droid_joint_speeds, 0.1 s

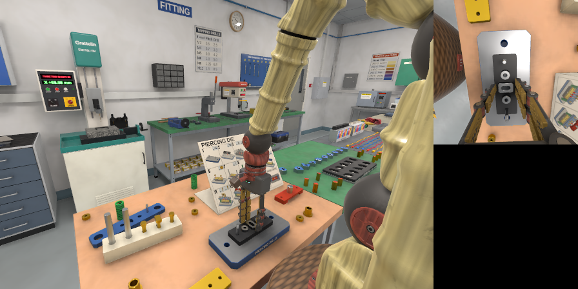R joints 6 -7 42 120 0 24 76, 375 -36 64, 0 0 -100, 99 15 0, 47. Torso joints 240. Base. Camera -43 337 496, 83 -47 -29, -49 -87 1

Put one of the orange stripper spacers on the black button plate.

[-0.04, -0.17, -0.17, 0.06, 0.00, 0.28, 0.03, 0.64, 0.000, 0.000, 0.000, 0.00]
